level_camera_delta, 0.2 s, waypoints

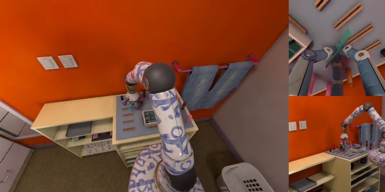R -78 630 495, 0 100 1, -50 -1 87, 0, tips 0 -9 145, 6 4 145, -5 4 146. Base. Camera 1551, 0 73 68, 100 0 0

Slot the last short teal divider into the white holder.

R524493490499480500529t500524483i474482476m527481475 B500500500
